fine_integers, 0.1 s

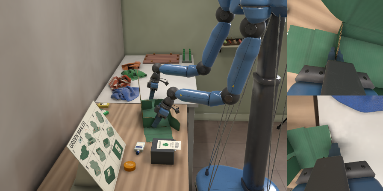R 530 -363 16, 22 7 -97, 4 -100 -6, 0. L 535 38 20, 51 4 -86, 8 -100 0, 6. Base. Camera 618 1571 871, -2 -92 -39, -100 4 -4
53001,-36261,1600,-30535,-460,-3489,0,53485,3764,2021,-30102,-1136,-8239,645,0,0,0

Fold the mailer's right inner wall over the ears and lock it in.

53162,-36040,1654,-29748,198,-3757,0,53510,3900,1023,-30145,-1141,-8069,551,-4,-7,-3
